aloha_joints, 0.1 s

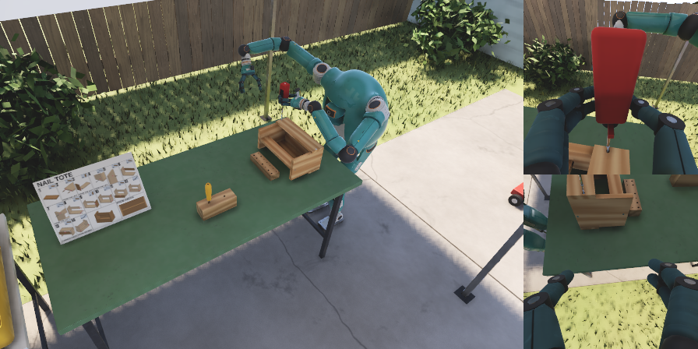R joints 88 105 -67 85 142 -82 1, 467 -416 249, 10 60 -80, 99 -5 9, 106, tips 0 -62 146, 12 61 147, -12 61 146. L joints 81 40 -42 122 68 -40 102, 415 -148 321, 14 -97 -21, -99 -14 1, 35, tips 0 28 146, 12 -24 145, -12 -24 145. Torso joints 424. Base. Camera 1506 1246 1359, -42 -60 -68, -84 53 5
[1.413, 0.693, -0.732, 2.129, 1.195, -0.697, 1.786, 0.28, 0.000, 0.028, 0.146, 0.012, -0.024, 0.145, -0.012, -0.024, 0.145, 1.530, 1.836, -1.166, 1.477, 2.476, -1.439, 0.020, 0.84, 0.000, -0.062, 0.146, 0.012, 0.061, 0.147, -0.012, 0.061, 0.146, 0.424, 0.000, 0.000, 0.000]

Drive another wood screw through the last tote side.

[1.409, 0.692, -0.735, 2.128, 1.194, -0.696, 1.784, 0.16, 0.000, -0.012, 0.127, 0.012, 0.008, 0.130, -0.012, 0.009, 0.130, 1.530, 1.835, -1.166, 1.477, 2.476, -1.439, 0.020, 0.85, 0.000, -0.063, 0.145, 0.012, 0.061, 0.147, -0.012, 0.061, 0.147, 0.424, 0.000, 0.000, 0.000]
